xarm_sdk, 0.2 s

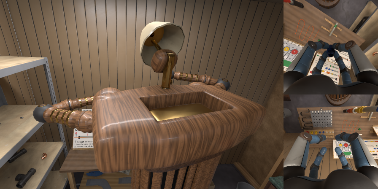R 469 -288 583, 0 0 -100, 87 50 0, 50, tips 0 -35 179, 35 0 179, 0 35 179, -34 0 179. L 522 202 412, 1 0 -100, -86 50 -1, 22, tips 0 21 178, 21 0 178, 0 -21 178, -20 0 178. Base. Camera -453 298 1127, 86 -33 -39, -33 -94 5
right.set_servo_cartesian([468.8, -287.9, 582.8, -179.9, -0.2, 119.7])
right.set_gripper_position(219)
right.move_thumb(0.0, -35.0, 178.7)
right.move_index(34.6, 0.1, 179.2)
right.move_middle(0.4, 34.9, 178.7)
right.move_ring(-34.5, 0.0, 178.8)
left.set_servo_cartesian([522.2, 201.7, 411.5, -179.7, 0.2, -120.2])
left.set_gripper_position(96)
left.move_thumb(0.0, 20.9, 178.1)
left.move_index(21.3, 0.2, 177.9)
left.move_middle(-0.1, -20.9, 178.2)
left.move_ring(-20.5, -0.1, 178.2)
base.move(0.0, 0.0, 0.0)

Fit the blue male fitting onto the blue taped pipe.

right.set_servo_cartesian([468.7, -287.9, 583.0, -180.0, -0.2, 119.7])
right.set_gripper_position(221)
right.move_thumb(0.0, -34.8, 178.6)
right.move_index(35.1, -0.7, 179.2)
right.move_middle(0.7, 35.3, 178.8)
right.move_ring(-33.9, 0.7, 179.2)
left.set_servo_cartesian([511.0, 166.2, 448.9, -179.9, -0.2, -120.3])
left.set_gripper_position(34)
left.move_thumb(0.0, 7.7, 171.1)
left.move_index(2.9, 0.2, 167.8)
left.move_middle(-0.1, -2.5, 167.4)
left.move_ring(-1.9, -0.2, 167.4)
base.move(0.0, -0.2, 0.0)
